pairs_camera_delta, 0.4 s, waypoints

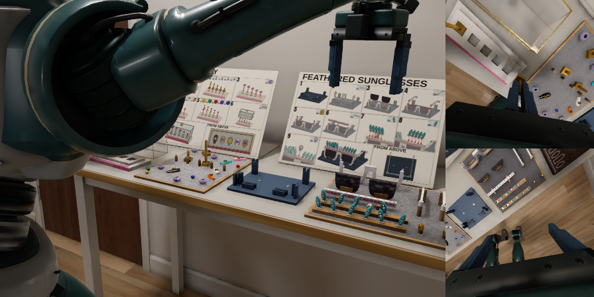R 247 -115 675, -1 96 28, 61 23 -76, 110. L -235 -48 1113, 0 96 29, 100 2 -6, 7. Base. Camera 376, 1 -96 -28

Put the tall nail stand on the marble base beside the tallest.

R: position x=+0 y=+0 z=+0 rotation rx=+0.0 ry=+0.0 rz=-0.1 | L: position x=-86 y=-7 z=+46 rotation rx=-0.2 ry=+6.8 rz=+2.2 grip=-7 | base forward=+0 left=+0 turn_left=+0.0
